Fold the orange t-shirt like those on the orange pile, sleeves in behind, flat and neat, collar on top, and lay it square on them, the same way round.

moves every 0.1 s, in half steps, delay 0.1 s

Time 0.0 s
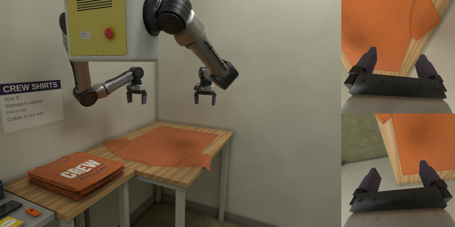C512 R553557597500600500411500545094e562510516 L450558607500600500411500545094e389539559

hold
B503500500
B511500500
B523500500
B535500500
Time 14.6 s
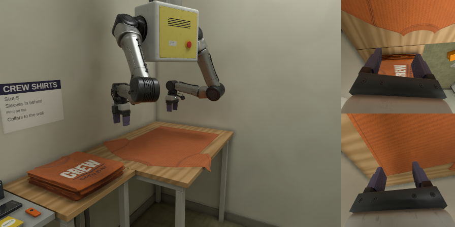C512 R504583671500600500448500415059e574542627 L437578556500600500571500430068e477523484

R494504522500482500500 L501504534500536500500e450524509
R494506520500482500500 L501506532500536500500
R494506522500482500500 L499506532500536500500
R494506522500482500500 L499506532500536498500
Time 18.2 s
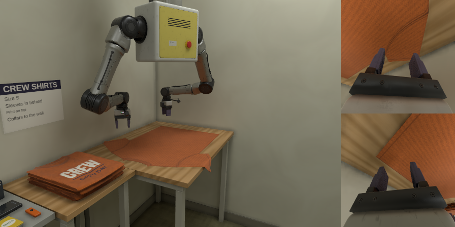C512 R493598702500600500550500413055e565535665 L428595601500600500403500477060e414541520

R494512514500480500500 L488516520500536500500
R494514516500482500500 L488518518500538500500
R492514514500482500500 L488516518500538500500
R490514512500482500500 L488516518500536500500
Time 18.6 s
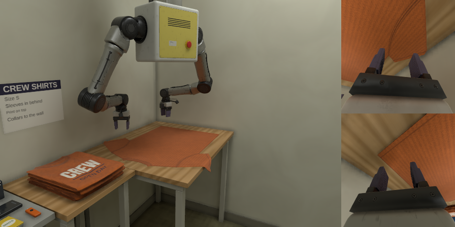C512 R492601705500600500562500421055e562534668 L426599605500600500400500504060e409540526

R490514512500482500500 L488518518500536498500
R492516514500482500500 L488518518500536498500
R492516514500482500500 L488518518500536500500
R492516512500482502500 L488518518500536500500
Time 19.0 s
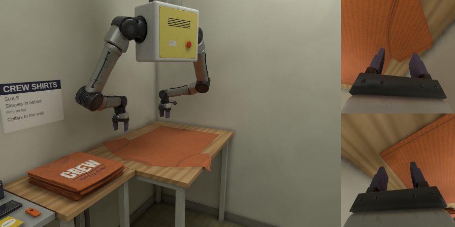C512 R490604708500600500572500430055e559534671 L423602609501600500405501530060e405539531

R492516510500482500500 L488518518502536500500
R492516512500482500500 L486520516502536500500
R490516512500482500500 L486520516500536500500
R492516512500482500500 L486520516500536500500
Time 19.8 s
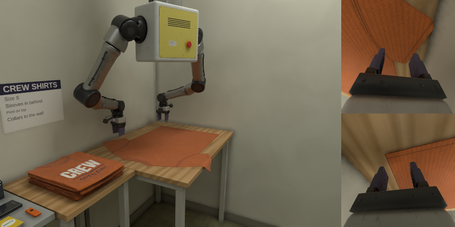C512 R486611713500600500587500451055e552533674 L418610615500600500431501573060e399537541

R498508504500492500500 L496508506500514500500
hold
hold
L498500500500500500500
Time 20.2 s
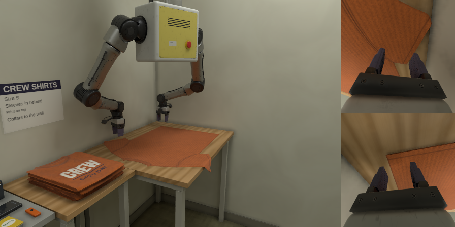C512 R486612713500600500589500455055e550533675 L417612617500600500438501578060e398536543

hold
L498502500
R500508500 L500508504500502500500
R500516500 L498516508500506500500
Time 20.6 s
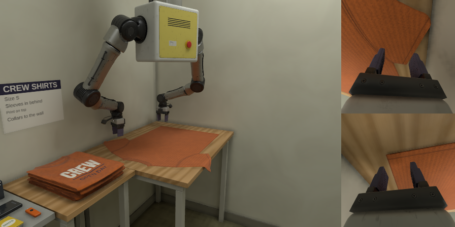C512 R486612713500600500589500455055e550533675 L417613617500600500438501579060e398536543

R498524500 L496522512500508500500
R498524498 L494526514500508500500
R498526498502500500500 L494526514502508500500
R500526500 L494526512502508502500
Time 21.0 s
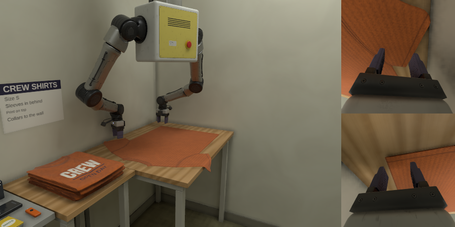C512 R485617713500600500589500455055e548534674 L416617619500600499442501582060e399537546

R498524498 L496524512500508502500
R498520498 L496520510500506500500
R500512500 L498512506500504500500
hold
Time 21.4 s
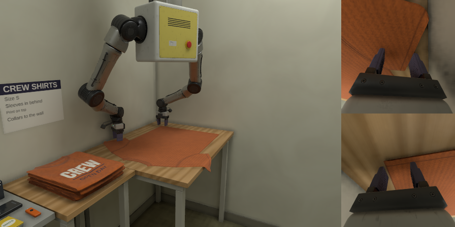C512 R485622713500600500589500455055e544535673 L415622621500600500447500585060e401538550

hold
hold
R500502500 L498500500
L498504500
R500504500 L500506500
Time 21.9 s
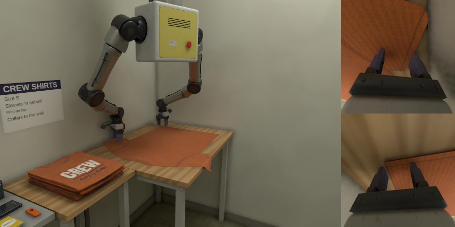C512 R485622713500600500589500455055e544535673 L415622622500600500447500585060e401538551

L502506500
R500502500 L500506500
R500502500 L500506500
L500504500
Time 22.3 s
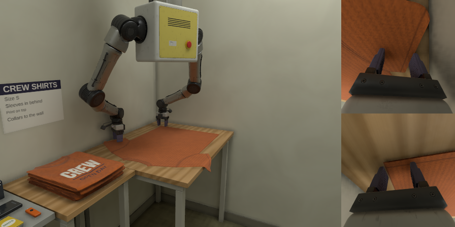C512 R485622713500600500589500455055e544535673 L415623622500600500447500585060e401538551

R500502500 L500504500
R500504500 L500506500
L500506500
R500502500 L500506500
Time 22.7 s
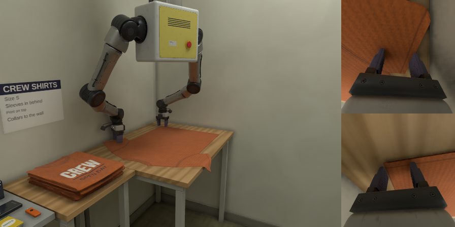C512 R485623713500600500589500455055e543536673 L415624622500600500447500585060e402538552

R500502500
L500504500
R500502500 L500506500
R500502500
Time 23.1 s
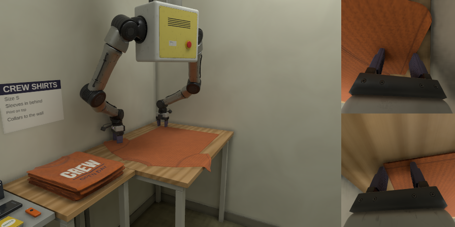C512 R485624713500600500589500455055e543536673 L415625622500600500447500585060e402538552

hold
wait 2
L502504496500500500490
L506504492500500500490
L508504486500500500490
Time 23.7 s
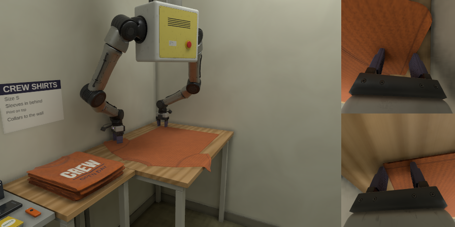C512 R485624713500600500589500455055e543536673 L415625622500600500447500585060e402538552

L510504482
L510506482
L510506484498500500490
L510504484498500500490
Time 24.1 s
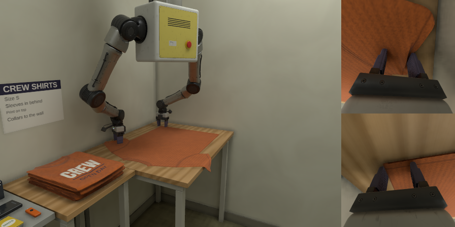C512 R485624713500600500589500455055e543536673 L416625619500600501447499585050e402539550

L510506482500500500490
L508506484
L504506490500500498490
L502506494498500498490
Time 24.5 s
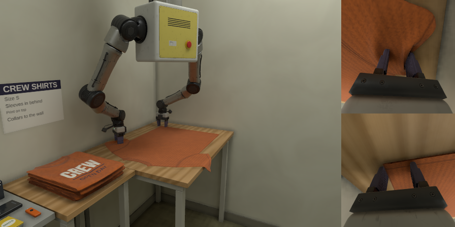C512 R485624713500600500589500455055e543536673 L418625617499600501447499585040e402539547

L502506496498500500490
L502506496498500500490
hold
L502506496500500500490
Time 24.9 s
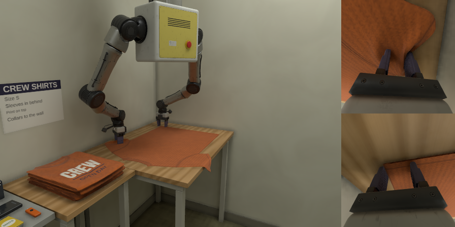C512 R485624713500600500589500455055e543536673 L418625617500600500447500585031e402539547

L502506496500500500490
L502506496500500500490
hold
hold
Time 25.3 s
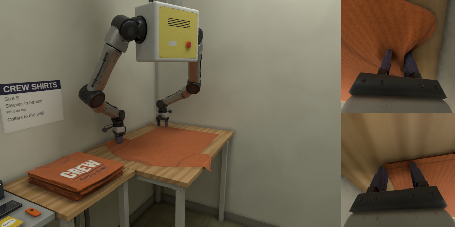C512 R485624713500600500589500455055e543536673 L418625617500600501447499585030e402539547

L502506496498500500490
L502506496498500500490
L502506496500500500494
L500506498500500500494
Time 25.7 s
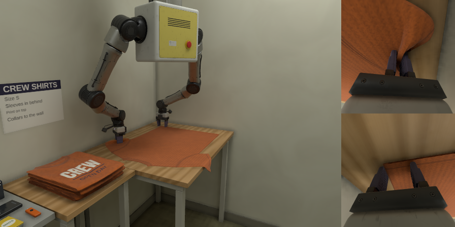C512 R485624713500600500589500455055e543536673 L418625617500600500447500585012e402539547

hold
hold
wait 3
R500504500
R500506500
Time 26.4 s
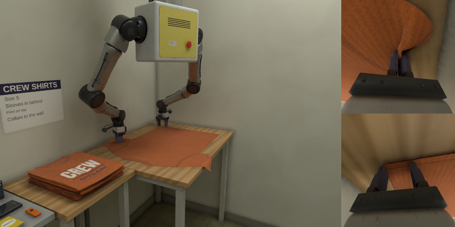C512 R485624713500600500589500455055e543536673 L418625617500600500447500585006e402539547

L500506496
R502504500
hold
hold
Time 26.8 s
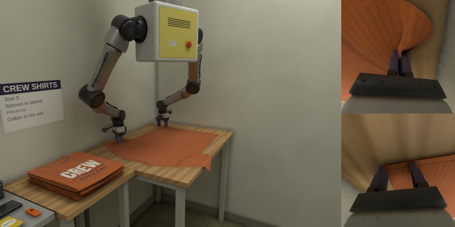C512 R485625713500600500589500455055e542536673 L418625617500600500447499585006e402539547

R500502500
hold
R500504500
hold
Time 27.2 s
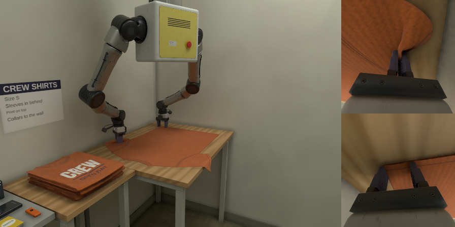C512 R485625713500600500589500455055e542536673 L418625617500600500447499585006e402539547

hold
hold
R502502498500500502490
R506502496500500502490
R510504494500500500490
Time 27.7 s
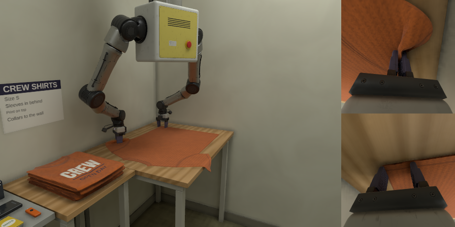C512 R485625713500600500589501455055e542536673 L418625617500600500447499585006e402539547

R512506492500500500490
R512504492500500500490
R516504492500500500490
R514506492500500500490
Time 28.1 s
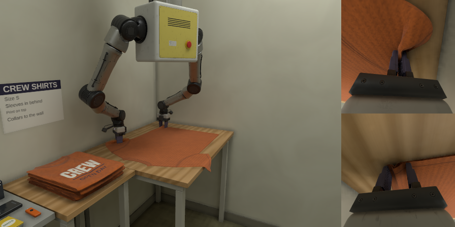C512 R488625712500600500589500455035e544536672 L418625617500600500447499585006e402539547

R514506492500500500490
R512506492500500500490
R510506494500500500490
R506504496500500500491
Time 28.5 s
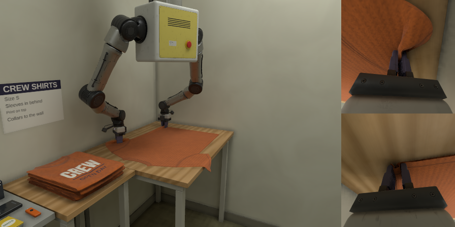C512 R490625711500600501589500455015e547536671 L418625617500600500447499585006e402539547

R504506496500500500492
R502506496500500500495
hold
hold
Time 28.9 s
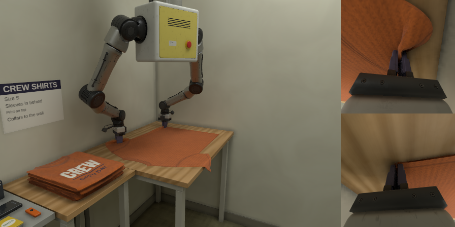C512 R490625711500600501589500455004e547536671 L418625617500600500447499585006e402539547

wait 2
R502502498498500502490 L502500496500496500500
R502500498 L502494496502494500500
R504498498500498504500 L502486496504492502490
R504492498502498506500 L504476496504490502500
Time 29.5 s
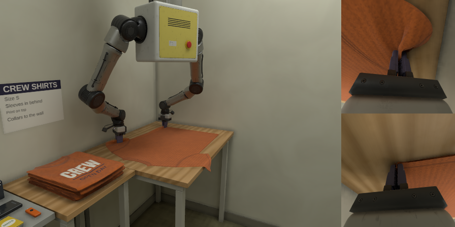C512 R490625711499600500589501455004e548536671 L418624616499600501445499583005e402539546

R504488498504500508500 L508466496506488504500
R504486498506500510500 L512460496508486506500
R506486496506500510500 L516458492508484508500
R510484496504500510500 L524456485508482508500
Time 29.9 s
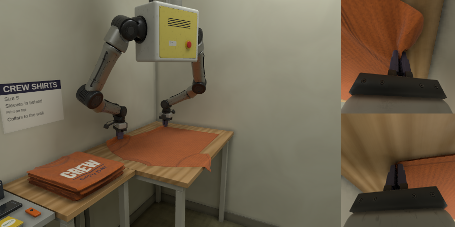C512 R491623710493600503589508456004e553535671 L420617615495600506438493578005e402538541

R512484494504500510500 L530456485508482508500
R514482494506500512500 L534458481508482508500
R514484492506500512500 L538460479508482508500
R516486492506500512500 L542464477508482508500
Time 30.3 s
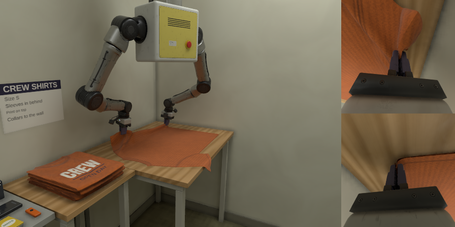C512 R493619709485599507588516456004e560534669 L427608612489599511429484568005e404539534

R516488492506500512500 L546468477508482508500
R520488492506500510500 L551470475508482510500
R522488490504500510500 L553474473506482510500
R522490490504500512500 L555478473506482510500
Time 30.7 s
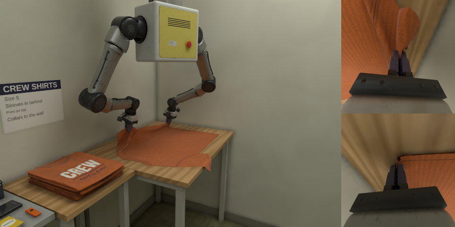C512 R497616707478597511587525457004e569532667 L437601607481597515422476557005e410541528

R520492490506500512500 L555484471506482510500
R522494488506500510500 L557488469506482510500
R522496488506500510500 L557494469506482510500
R520498490506500512500 L555498471506482512500
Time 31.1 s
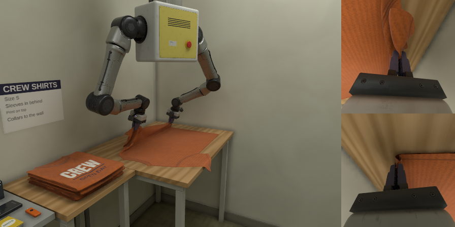C512 R502615705470594515584533458004e576530665 L448597601472595516417468546005e419544524

R520498490506500512500 L557502469506482512500
R522500490506500512500 L555506469504482512500e552508489
R520502490504500512500 L553512471504482510500
R518504490504500510500 L549518475504482510500
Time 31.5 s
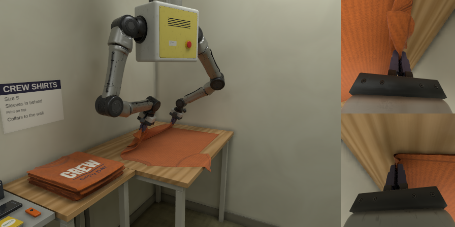C512 R506614703462591518581542459004e582527662 L460598595462591515415459533005e431546520

R518506492506500510500 L547522475504482512500
R518508492506500512500 L545524475502482512500
R516510494506500512500 L540528477502482512500
R514510494506500510500 L536532481502482510500
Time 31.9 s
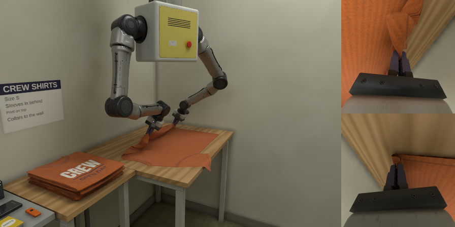C512 R510616701455587522578550461004e586526659 L470603590453588511415452521005e442547520

R510512494506500510500 L532536483502482510500
R510514494506500512500 L526540485502482512500
R508514496504500510500 L520540490502482512500
R506512498504502510500 L514538494502484510500
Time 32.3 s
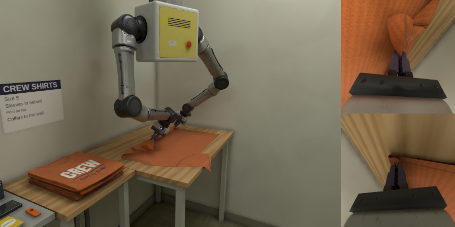C512 R512618699449582525574557463004e588526657 L476611586445583506417444509005e453548521

R502510500504500508500 L508532496500486508500
R502512498504500506500 L504528496500490506500
R500508500504500504500 L504522498500492504500
R500506498502500504500 L502516500500494504500
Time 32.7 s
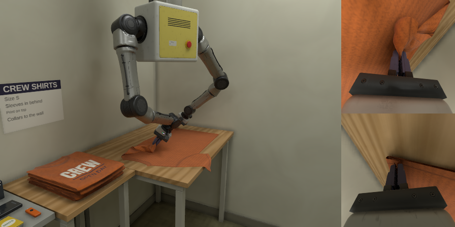C512 R513621699445579528570562465004e587526657 L478617586440580501420440501005e459548525

hold
hold
hold
hold
hold
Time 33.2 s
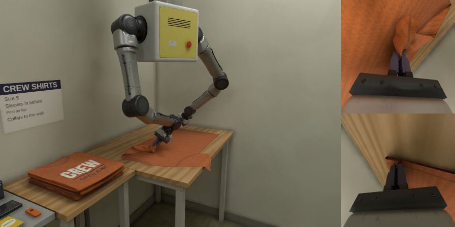C512 R513621699444578528570563465004e587526656 L478619585439579500421439500005e461548527

R500502500498500494500 L500502500500500494500e488502500
R500502500494500488500 L500504500500500486500
R498502500490500482500 L498504500500502478500
R500502502487500476500e488506504 L500506500499504474500
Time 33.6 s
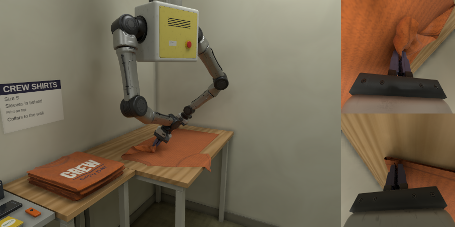C512 R513621699448582526573558463004e587527656 L478619586444583500417444500005e459548527

R502504500485500472500 L500506500499504472500
R500504500485500472500 L498506500497504470500
R500504500485500472500 L500506502497504468500
R500504500485500470500 L500506502499504468500
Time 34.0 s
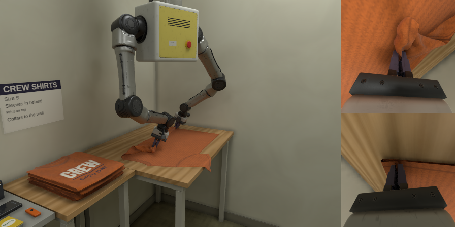C512 R513622699465592517582539459004e584528658 L478620586462593501407462503004e454548523

R500504500485500470500 L500506500499504470500
R500504500485500472500 L498506498497502470500
R502502502485502472500 L500506500497502470500
R502504500485500472500 L502506502499504470500
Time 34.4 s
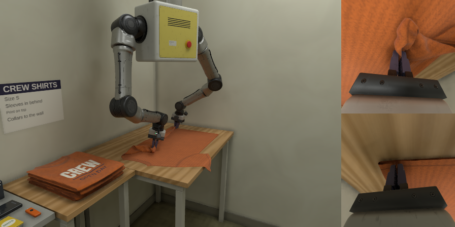C512 R513623699484599507588517456004e579529663 L478622586484599500402484506004e448547519

R500504500489500476500 L502504500499504476500
R500504500492500482500 L500504498500502482500
L502502500500500490500
hold
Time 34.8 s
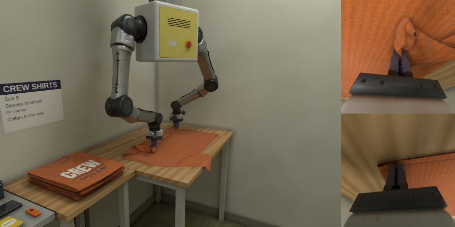C512 R513623699499600500589501455004e572530666 L478623586499600501400499508005e443547518

hold
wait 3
L500500498
L500502498498502498500
hold
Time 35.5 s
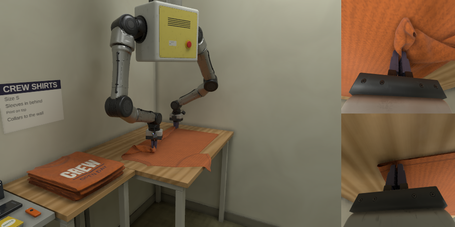C512 R513623699500600500589500455004e572531667 L478623586500600500400500508005e443547518

L500502500500500500500
hold
hold
hold
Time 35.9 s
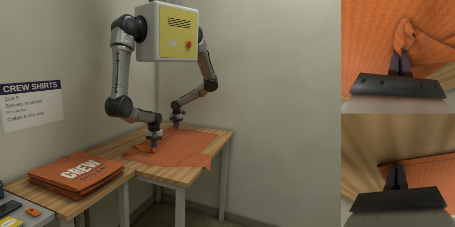C512 R513623699500600500589500455004e572531667 L478623586500600500400500508005e443547518

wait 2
R508504496500500500540 L506500498500500500540
R512506494500500500540 L512502496500500500540
R518506492500500500540 L518502494500500500540
R518504492500500500540 L518500494500500500540
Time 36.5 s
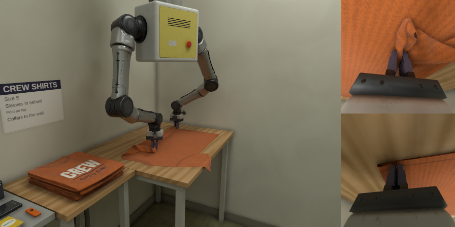C512 R514623699500600500589500455004e573530666 L479623585500600500400500508015e444547518

R518504490500500500540 L518500494500500500540
R516502490500500500540 L518500496500500500540
R518500490500500500540 L520500496500500500532
R520498490500500500539 L522500494
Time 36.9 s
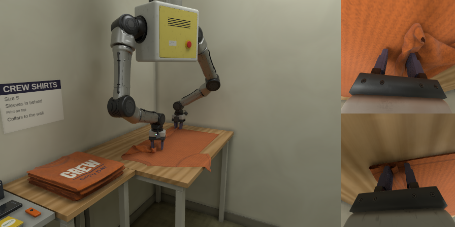C512 R518624697500600500589500455036e575529665 L483623584500600500400500508051e446547518

R522500490 L526500491
R526502487 L528500491
R528500485 L530500491
R530500485e524492487 L532500491
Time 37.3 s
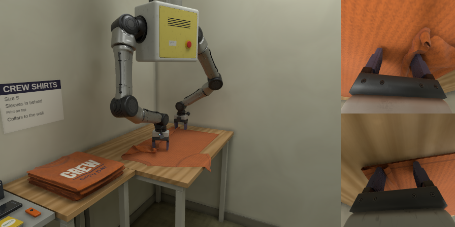C512 R523624694500600500589500455070e579528664 L489623583500600500400500508070e449547517

R532500485 L532500491
R532500483 L534500489
R532500483 L536500487
R532502483 L536500489
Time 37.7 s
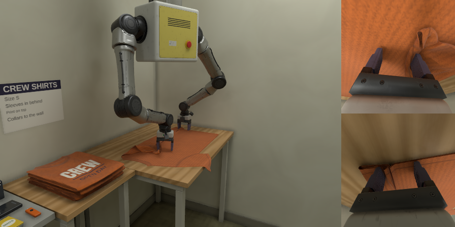C512 R529624691500600500589500455070e584525662 L495623581500600500400500508070e454546517

R532500483 L534500491e516500504
R532500483 L534500491
R532496483 L534496489
R534492483 L536490489
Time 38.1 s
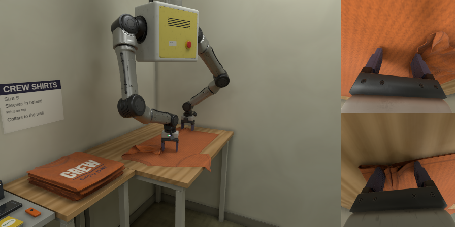C512 R536623687500600500589500455070e590522661 L504623579500600500400500508069e459546517

R536482481 L538482489
R536470481 L540470489
R540454479 L544454487
R542442477 L546442487
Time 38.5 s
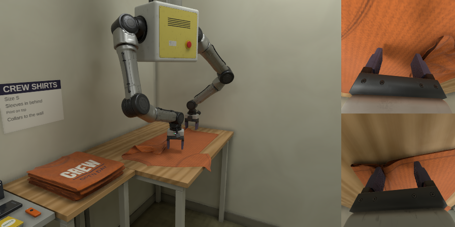C512 R543619684500600500589500455070e596517661 L511618576500600500400500508069e463545516

R540434481e548432509 L542434489
R534432483 L536430491
R526436485 L530434491
R520442488 L524444493e514492490
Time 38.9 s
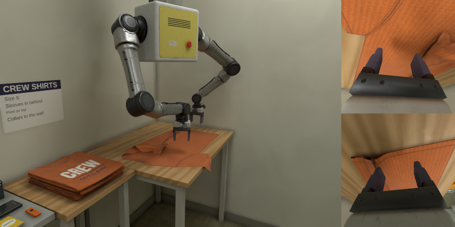C512 R551605680500600500589500455070e605503663 L519604574500600500400500508069e468542512

R512464494 L514466496
hold
L498500498
hold
